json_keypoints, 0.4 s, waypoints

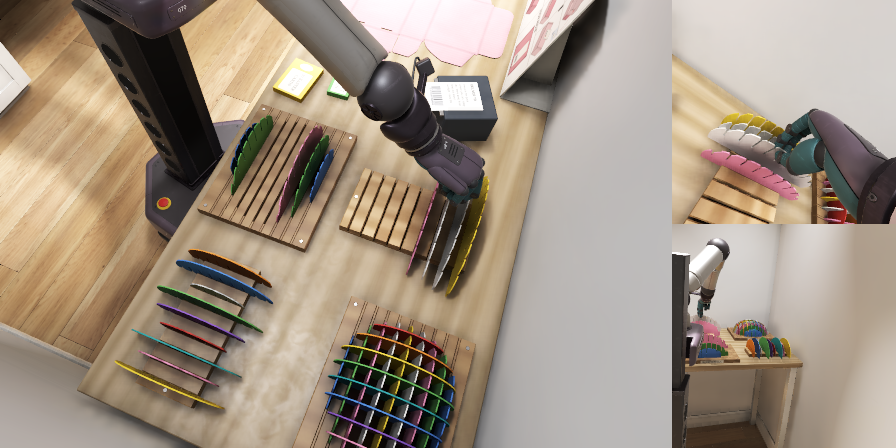R 741 -32 129, 13 3 -99, 97 22 14, 0, tips 15 40 124, 24 52 125, 5 53 125, -10 40 59, -21 40 54. Base. Camera 778 -460 754, -23 38 -90, 82 57 3
{"arm": {"points": [724.8, -35.2, 248.4, 731.2, -33.9, 128.1, 750.5, -29.5, 130.9], "thumb": [15.0, 40.4, 123.9], "index": [24.1, 52.3, 125.3], "middle": [5.4, 52.8, 125.0], "ring": [-9.6, 40.3, 59.1], "little": [-20.9, 39.8, 53.6]}, "base": [0.0, 0.0, 0.000]}

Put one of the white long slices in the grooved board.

{"arm": {"points": [709.0, -37.3, 362.0, 714.8, -36.6, 241.7, 734.2, -32.2, 244.3], "thumb": [16.1, 54.5, 118.8], "index": [22.1, 44.9, 122.3], "middle": [5.2, 46.1, 121.8], "ring": [-9.6, 40.8, 57.3], "little": [-20.9, 40.3, 51.6]}, "base": [-0.1, -0.1, 0.000]}
